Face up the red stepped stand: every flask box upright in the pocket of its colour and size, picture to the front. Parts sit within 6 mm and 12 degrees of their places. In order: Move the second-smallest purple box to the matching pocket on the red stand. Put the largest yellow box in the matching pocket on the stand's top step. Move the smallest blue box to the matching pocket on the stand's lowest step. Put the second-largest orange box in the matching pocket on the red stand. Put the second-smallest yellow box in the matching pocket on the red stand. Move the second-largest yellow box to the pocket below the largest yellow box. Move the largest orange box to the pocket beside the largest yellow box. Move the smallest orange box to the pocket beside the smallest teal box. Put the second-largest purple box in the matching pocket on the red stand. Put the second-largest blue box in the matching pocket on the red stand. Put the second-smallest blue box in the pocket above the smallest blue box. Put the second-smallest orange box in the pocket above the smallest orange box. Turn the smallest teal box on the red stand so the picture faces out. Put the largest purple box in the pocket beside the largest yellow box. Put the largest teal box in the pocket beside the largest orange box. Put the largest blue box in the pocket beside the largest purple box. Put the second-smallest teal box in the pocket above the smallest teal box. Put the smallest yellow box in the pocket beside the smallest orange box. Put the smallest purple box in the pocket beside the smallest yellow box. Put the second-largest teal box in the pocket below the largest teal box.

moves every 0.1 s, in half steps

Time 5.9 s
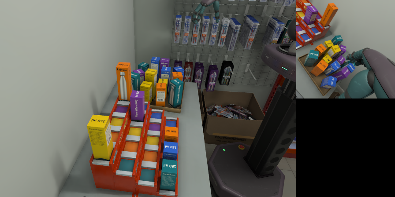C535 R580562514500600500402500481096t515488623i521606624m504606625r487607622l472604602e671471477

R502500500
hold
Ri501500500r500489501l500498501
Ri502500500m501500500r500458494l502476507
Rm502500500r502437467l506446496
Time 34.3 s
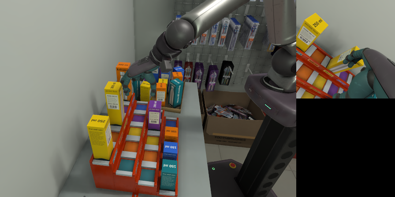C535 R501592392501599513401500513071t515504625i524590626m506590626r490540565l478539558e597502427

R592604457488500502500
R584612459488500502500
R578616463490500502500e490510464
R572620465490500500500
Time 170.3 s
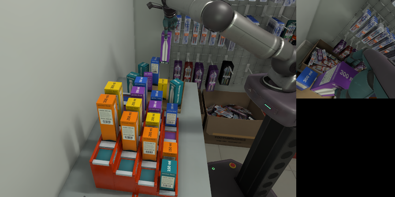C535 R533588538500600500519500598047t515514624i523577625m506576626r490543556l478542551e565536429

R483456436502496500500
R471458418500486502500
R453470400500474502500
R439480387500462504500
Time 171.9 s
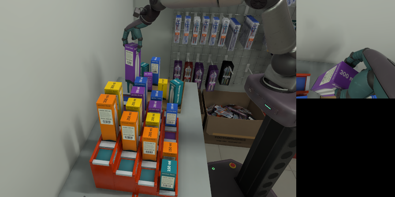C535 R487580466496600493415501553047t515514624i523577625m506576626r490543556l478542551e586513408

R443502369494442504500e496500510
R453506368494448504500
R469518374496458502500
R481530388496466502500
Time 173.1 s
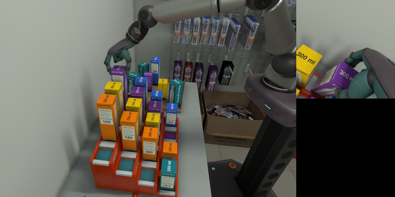C535 R477590429499599488401500511047t515514624i523577625m506576626r490543556l478542551e585514407

hold
R502496504
hold
hold
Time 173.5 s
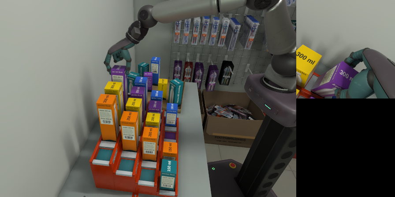C535 R477590430499599488401501511047t515514624i523577625m506576626r490543556l478542551e585514408

R504500506
R504504508
R506512508
R504518506500498502500
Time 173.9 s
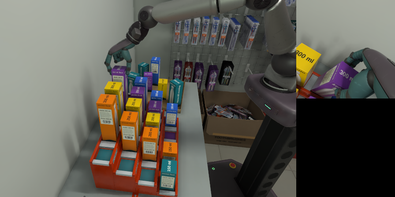C535 R477591431499599488401501511047t515514624i523577625m506576626r490543556l478542551e585514408

R504516510
R504510512
R504506506504500500500
R502504494510500498500
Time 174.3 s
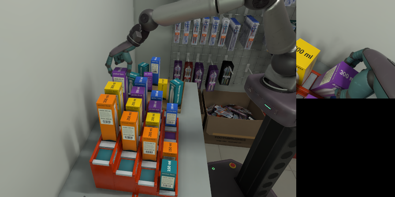C535 R477593432499599489401500510047t515514624i523577625m506576626r490543556l478542551e585514409

R498506480516500496500
R498508472520500496500
R498506472520500498500
R498506478516500500500
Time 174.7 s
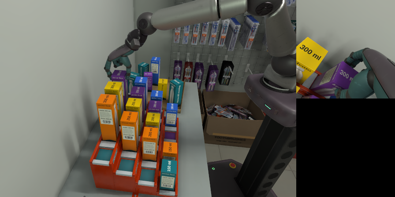C535 R477595428500600500401501510047t515514624i523577625m506576626r490543556l478542551e585517403

R500500488510500500500
hold
R502498500
hold
hold
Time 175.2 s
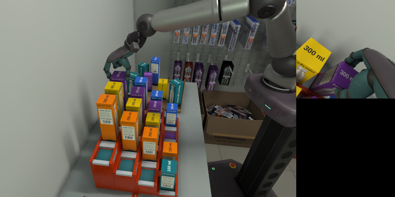C535 R477595427501600503401500510047t515514624i523577625m506576626r490543556l478542551e585518400

Rt500520497m500490497
hold
R502500502
hold
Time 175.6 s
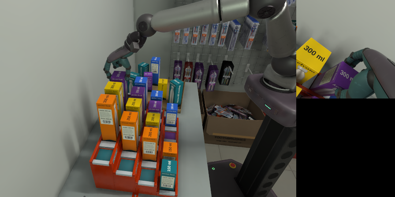C535 R477595427501600503401500510047t515514624i523577625m506576625r490543556l478542551e585518400

hold
Rt500510499i500496500m500495499
R504498502t501500500i500500501m500499500
Rt500498500i500502500m500502500e498506492
R506492500t500496500i500504500m500504500
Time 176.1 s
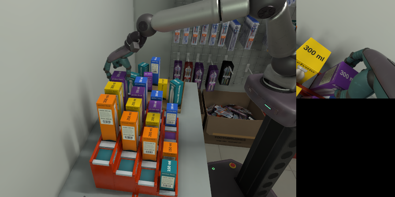C535 R477595427501600503401500510051t515512625i523579626m506578626r490543556l478542551e585518400

R504476500502502498500t500491500i500510500m500511500r500499502l500499501
R504454502504504498500t500491500i500511500m500512500r500497503l501498505
R504440512508508498500t500494500m500508500r500499505l500499503
R506442524510510496500t500498500r500499503l501499505
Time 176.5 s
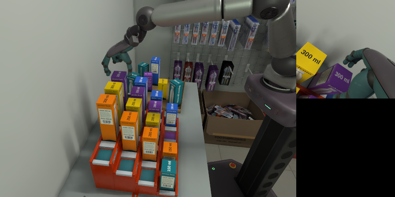C535 R477588427502600505401501513072t515503625i523590626m506590626r490541560l478540555e586518398

R508462546512512496500r500500502l501499504
R509490568514514494500t500501500r500500502
R513520590516518492500r500500502l500500502
R515540606516520492500r500500502
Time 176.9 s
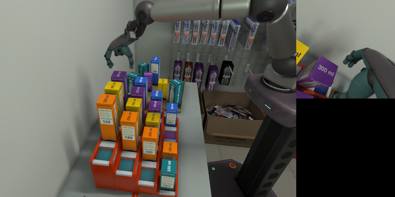C535 R479587439506599513402503522071t514504625i523590626m506590626r490541563l478540559e585519397

R517556616518520490500r500500502l500500501
R517566622518520490500r500500502e452548512
R517572624518520490500r500500502e448558514
R517576622518520490500
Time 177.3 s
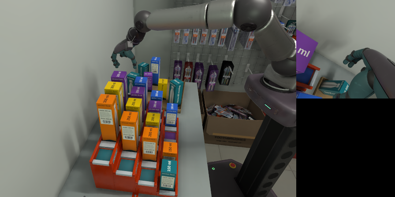C535 R481598459514597522406506533071t514504625i523590626m506590626r490541565l478539559e578526399

R517580620516520488500
R517582618516518488500
R517584612514516490500
R515580604512514492500
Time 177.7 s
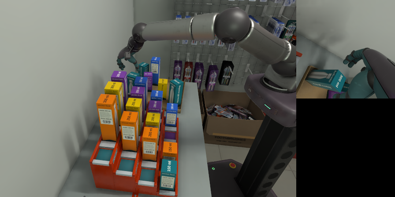C535 R484612479523593528410508544071t514504625i523590626m506590626r490541565l478539559e569537404

R515572588510512492500
R511558570508510494500
R508538544
hold
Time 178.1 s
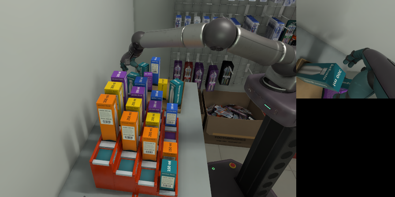C535 R485621490527591531413510549071t514504625i523590626m506590626r490541565l478539559e563545410

hold
hold
hold
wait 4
R502514500t501504500i500496500m500495500
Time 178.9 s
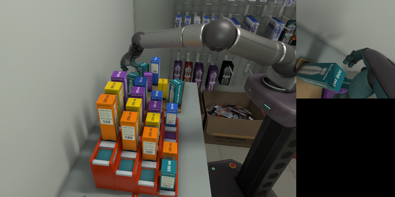C535 R485622490527591531413509549071t515504625i523590626m506590626r490541565l478539559e563546410

R502532498500502500500
R502548500t500504500i500496500m500495500
R502550500t500504500i500496500m500495500e488536496
R502538500t500504500i500496500m500495500
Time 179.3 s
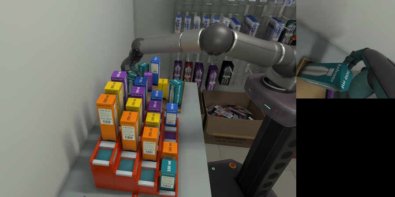C535 R485629490528591531414510550059t515509625i523584626m506583626r490541565l478539559e562549410

R502524500t500504500i500496500m500494500
R502510500t500504500i500495500m500494500
Rt500504500m500494500
Rt500499500i500495500m500499500
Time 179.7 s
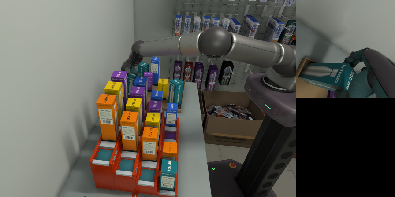C535 R485631490528591531414509550051t515512625i523579626m506578626r490541565l478539559e561552410

Ri500495500m500500499
Ri500494500
Rt500508499i500498499m500495499
R502492500t501516498i500496499m500492498r500500497l501500498
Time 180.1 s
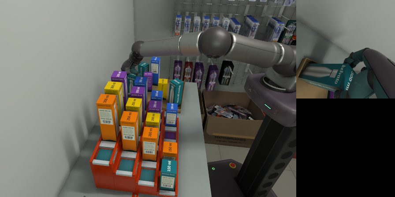C535 R485631490528591531414509550050t515512624i524576625m506576625r490541565l478539559e561552410

R502482500t502522497i499493499m500490498
R502464500t501519498i499492499r500500497l501500497
R502450502t501520497i499490498m500489497r500500497
R504452500i499489498l500500498
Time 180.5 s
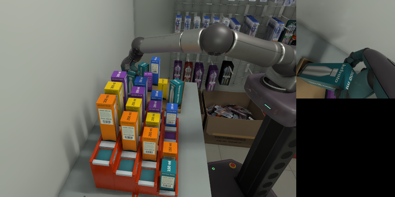C535 R485626490528591531414509550047t516514624i524576625m507576625r490541561l479539556e562549410

R502462500r500500497l500500498
R502478500
Rr500501497l500501498
hold
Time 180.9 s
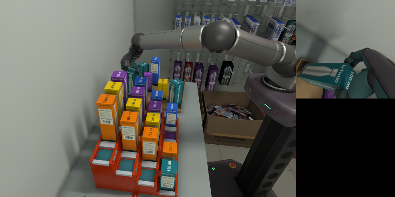C535 R485622490528591531414509550047t516514624i524576625m507576625r490541558l479540553e563547410

Rl500501498
Rr499501498l500501498
hold
R500484496500496500500
R496460488500492500500
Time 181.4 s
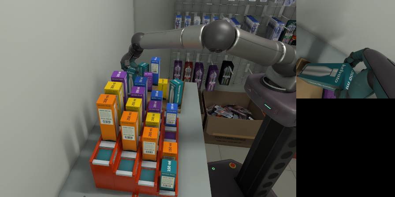C535 R485621490527591531413509549047t516514624i524576625m507576625r490542556l478541551e563546410

R492426476502486500500
R488398464502480498500
R482380454502472498500e532440490
R480370448502468498500
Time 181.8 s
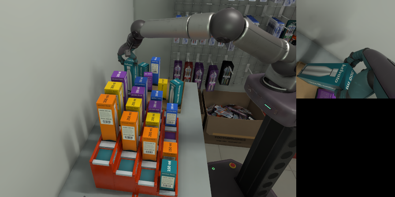C535 R482605484524590535408510538047t516514624i524576625m507576625r490542556l478541551e567538408

R479370442502462500500
R477370434502458500500
R475372430504456500500
R475376426504454500500
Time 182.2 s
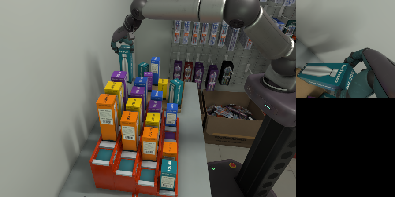C535 R478584473515590542402509515047t516514624i524576625m507576625r490542556l478541551e574526408

R475378422504452500500
R477380418504450500500
R479382414504450500500e528464510
R481386410502450500500
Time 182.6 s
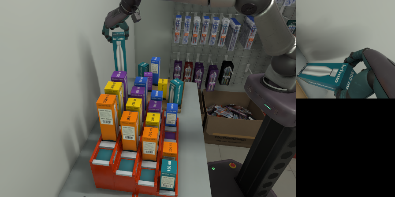C535 R473564459502588547401510487047t516514624i524576625m507576625r490542556l478541551e581518410

R481392404502450502500
R485398398502450502500
R487406390502452502500
R491416382502452502500
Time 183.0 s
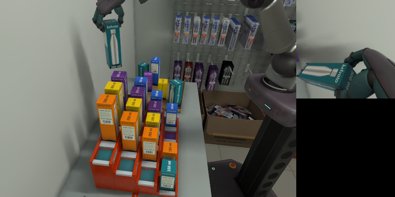C535 R470548442488588547409509460047t516514624i524576625m507576625r490542556l478541551e584514412

R495428376502452502500
R499442370502450502500
R501454366502450502500
R503464362502450504500e498506482
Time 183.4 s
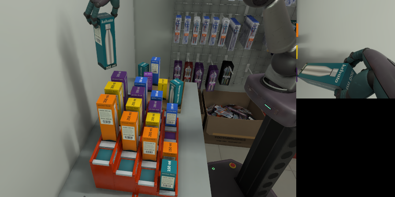C535 R468538420474587543424509436047t516514624i524576625m507576625r490542556l478541551e585513411

R505474360502450504500e496510478
R505482358502450504500e492514476
R507492358502452502500
R507500360502454502500
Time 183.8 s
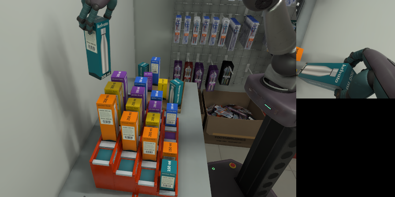C535 R469536395462585535445509417047t516514624i524576625m507576625r490542556l478541551e585514407

R509512366500456502500
R509526372500458504500
R509546386500462504500
R509566398500466504500
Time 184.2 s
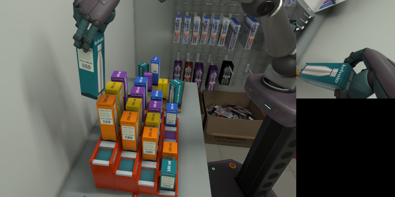C535 R469541373453585525466509406047t516514624i524576625m507576625r490542556l478541551e583518403

R511592418500470502500
R513612438500476502500
R514628458500482502500e516496476
R514636476500486502500e512500480
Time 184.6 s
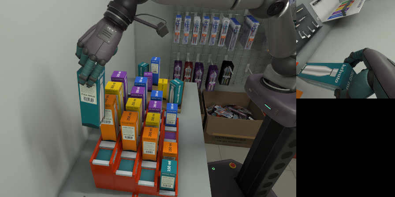C535 R471560362449584519479509403047t516514624i524576625m507576625r490542556l478541551e586517399

R514640490498490500500
R512636502
R510622508500496500500
R510602512
